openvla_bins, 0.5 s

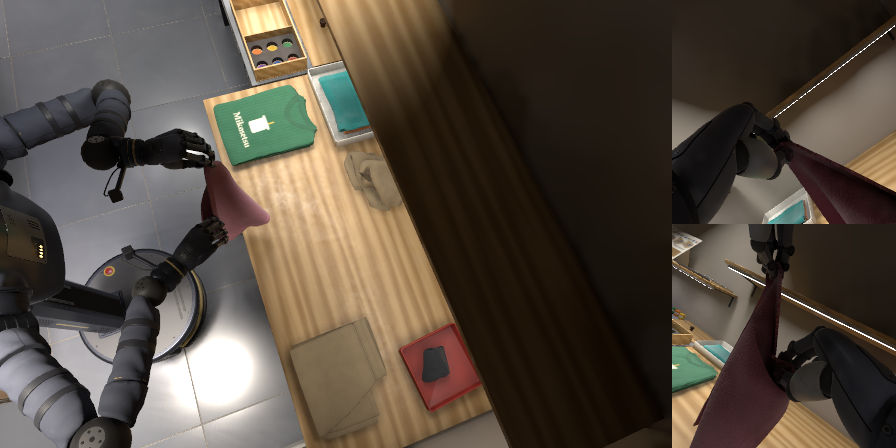R -314 8 1023, 30 -34 89, 59 -67 -45, 0, tips 20 50 120, 23 63 127, 5 55 125, -13 50 122, -27 53 110. L -304 -143 936, 66 14 74, -74 29 60, 0, tips 16 -47 121, 21 -57 125, 3 -56 125, -13 -52 122, -27 -54 109. Base. Camera 2136, 7 -31 -95

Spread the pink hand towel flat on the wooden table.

128 127 127 129 128 128 0 128 126 130 128 129 129 128 128 128 128 128 128 128 128 128 128 128 128 128 128 128 0 128 128 128 128 128 128 128 128 128 128 128 128 128 128 128 128 128 128
